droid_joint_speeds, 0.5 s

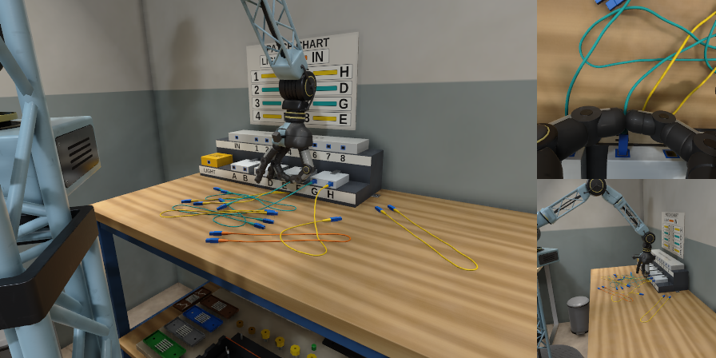R joints 48 55 1 87 3 45 -90, 559 -523 60, -4 11 -99, 76 64 4, 0, tips 0 -12 158, 30 98 175, 0 8 161, -30 98 174. Torso joints 596. Base. Camera -366 -271 347, 94 -19 -28, -21 -98 -4

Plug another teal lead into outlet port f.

[0.01, 0.04, 0.01, -0.10, -0.03, 0.07, -0.05, 1.00, 0.000, 0.002, -0.004, 0.000, -0.003, 0.001, 0.000, -0.002, -0.002, 0.000, -0.002, 0.002, 0.000, 0.000, 0.000, 0.000]
